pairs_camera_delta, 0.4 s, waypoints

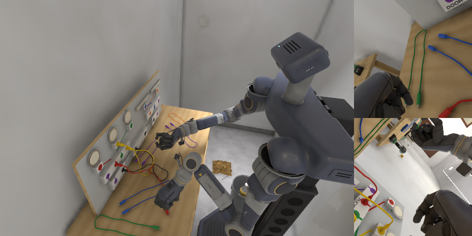R -110 109 937, -97 -11 -22, 12 59 -80, 11, tips 18 28 106, 18 66 107, 6 43 74, -10 40 66, -22 39 60. L -38 373 820, 5 89 46, 92 -22 32, 12, tips 18 -28 107, 18 -66 108, 6 -44 74, -10 -40 66, -21 -39 59. Base. Camera 878, 2 -80 -59

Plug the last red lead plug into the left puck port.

R: position x=+0 y=+0 z=+0 grip=+1 thumb thumb_x=+0 thumb_y=+0 thumb_z=+0 index index_x=+0 index_y=+0 index_z=+0 middle middle_x=+0 middle_y=+0 middle_z=+0 ring ring_x=+0 ring_y=+0 ring_z=+0 little little_x=+0 little_y=+0 little_z=+0 | L: position x=-3 y=+66 z=+49 rotation rx=+1.6 ry=-4.8 rz=-1.8 grip=+1 thumb thumb_x=+0 thumb_y=+0 thumb_z=+0 index index_x=+0 index_y=+0 index_z=+0 middle middle_x=+0 middle_y=+0 middle_z=-1 ring ring_x=+0 ring_y=+0 ring_z=+0 little little_x=+0 little_y=+0 little_z=+0 | base forward=+0 left=+0 turn_left=+0.0
